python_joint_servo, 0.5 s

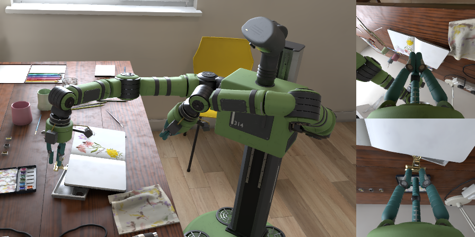R joints 92 49 -79 48 78 -93 7, 589 -478 79, 11 -9 -99, 16 98 -7, 19. L joints 123 3 -104 93 -44 44 -125, 369 -201 181, -8 -58 -81, 33 75 -57, 2. Torso joints 542. Camera 1330 407 874, -76 -44 -48, -54 84 7
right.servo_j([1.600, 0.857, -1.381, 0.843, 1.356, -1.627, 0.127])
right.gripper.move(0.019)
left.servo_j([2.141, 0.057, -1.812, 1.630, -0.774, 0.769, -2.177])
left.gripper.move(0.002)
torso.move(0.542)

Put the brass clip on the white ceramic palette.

right.servo_j([1.608, 0.934, -1.406, 0.907, 1.410, -1.608, -0.075])
right.gripper.move(0.000)
left.servo_j([2.141, 0.057, -1.815, 1.635, -0.777, 0.764, -2.174])
left.gripper.move(0.000)
torso.move(0.544)
